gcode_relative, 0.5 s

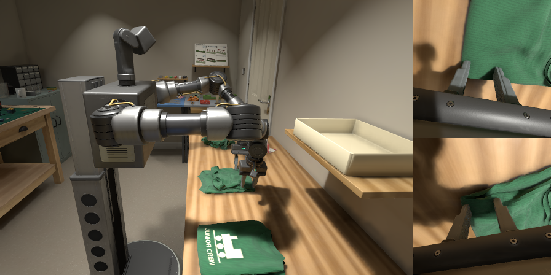R 550 -43 29, -5 22 -97, -100 0 5, 39. L 549 116 28, -5 -23 -97, -100 -1 5, 40. Base. Camera 309 -908 566, 6 94 -34, 100 -5 2

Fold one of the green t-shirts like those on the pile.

T1 G91 G1 X-0.8 Y1.7 Z-7.3
T2 G91 G1 X0.1 Y-0.7 Z-4.9
